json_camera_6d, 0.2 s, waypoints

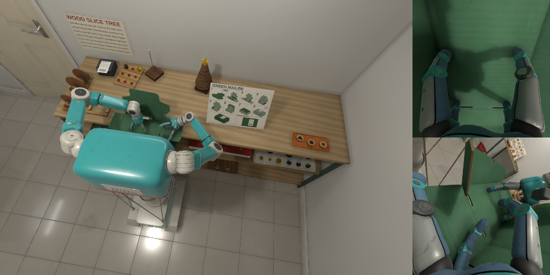R -297 -69 1523, -91 30 28, -24 -94 24, 126, tips 0 -98 106, 46 0 123, 0 87 115, 7 0 111. L -462 -92 1543, -4 43 90, 58 74 -33, 126, tips 0 74 123, 72 0 123, 0 -71 124, -74 0 122. Base. Camera 2176, 5 -44 -90
{"right": {"position": [-0.297, -0.069, 1.523], "rotation": [-0.338, -0.153, -0.929, -0.238, -0.941, 0.242], "gripper": 0.126, "thumb": [0.000, -0.098, 0.106], "index": [0.046, 0.000, 0.123], "middle": [0.000, 0.087, 0.115], "ring": [0.007, 0.000, 0.111]}, "left": {"position": [-0.462, -0.092, 1.543], "rotation": [0.814, -0.508, 0.283, 0.580, 0.745, -0.330], "gripper": 0.126, "thumb": [0.000, 0.074, 0.123], "index": [0.072, 0.000, 0.123], "middle": [0.000, -0.071, 0.124], "ring": [-0.074, 0.000, 0.122]}, "base": [0.000, 0.000, 0.000]}

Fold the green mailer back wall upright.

{"right": {"position": [-0.298, -0.068, 1.522], "rotation": [-0.331, -0.139, -0.933, -0.243, -0.943, 0.227], "gripper": 0.126, "thumb": [0.000, -0.098, 0.105], "index": [0.046, 0.000, 0.124], "middle": [0.000, 0.081, 0.118], "ring": [0.007, 0.000, 0.111]}, "left": {"position": [-0.466, -0.088, 1.550], "rotation": [0.806, -0.518, 0.288, 0.591, 0.734, -0.335], "gripper": 0.126, "thumb": [0.000, 0.071, 0.124], "index": [0.072, 0.000, 0.124], "middle": [0.000, -0.072, 0.124], "ring": [-0.074, 0.000, 0.123]}, "base": [0.000, 0.000, 0.000]}
